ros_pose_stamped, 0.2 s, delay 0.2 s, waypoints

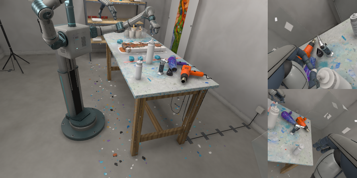R 432 0 1333, 0 0 -100, 93 36 0, 93, tips 15 -10 122, 21 103 119, 4 105 123, -13 105 119, -28 101 98. L 612 437 1159, 0 -1 -100, -90 43 -1, 0, tips 18 -38 104, 20 -56 103, 7 -33 70, -8 -29 65, -17 -31 56. Camera 1151 -911 1511, -38 74 -56, 86 50 7
right_pose: {position: {x: 0.4319, y: -0.0001, z: 1.3334}, orientation: {x: 0.566, y: 0.824, z: 0.000, w: 0.000}}
right_gripper: {position: 0.0931}
right_thumb: {thumb_x: 0.0148, thumb_y: -0.0097, thumb_z: 0.1220}
right_index: {index_x: 0.0213, index_y: 0.1034, index_z: 0.1191}
right_middle: {middle_x: 0.0039, middle_y: 0.1051, middle_z: 0.1229}
right_ring: {ring_x: -0.0126, ring_y: 0.1054, ring_z: 0.1195}
right_little: {little_x: -0.0284, little_y: 0.1015, little_z: 0.0984}
left_pose: {position: {x: 0.6122, y: 0.4372, z: 1.1587}, orientation: {x: 0.535, y: -0.845, z: 0.005, w: 0.001}}
left_gripper: {position: 0.0000}
left_thumb: {thumb_x: 0.0181, thumb_y: -0.0375, thumb_z: 0.1041}
left_index: {index_x: 0.0200, index_y: -0.0555, index_z: 0.1034}
left_middle: {middle_x: 0.0070, middle_y: -0.0327, middle_z: 0.0700}
left_ring: {ring_x: -0.0081, ring_y: -0.0285, ring_z: 0.0646}
left_little: {little_x: -0.0167, little_y: -0.0312, little_z: 0.0563}

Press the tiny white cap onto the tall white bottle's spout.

right_pose: {position: {x: 0.4319, y: -0.0004, z: 1.3337}, orientation: {x: 0.566, y: 0.824, z: 0.000, w: 0.000}}
left_pose: {position: {x: 0.6134, y: 0.4379, z: 1.1378}, orientation: {x: 0.534, y: -0.844, z: -0.047, w: -0.015}}
left_thumb: {thumb_x: 0.0181, thumb_y: -0.0407, thumb_z: 0.1019}
left_index: {index_x: 0.0208, index_y: -0.0503, index_z: 0.1010}
left_middle: {middle_x: 0.0069, middle_y: -0.0321, middle_z: 0.0704}
left_ring: {ring_x: -0.0083, ring_y: -0.0287, ring_z: 0.0626}
left_little: {little_x: -0.0162, little_y: -0.0312, little_z: 0.0573}
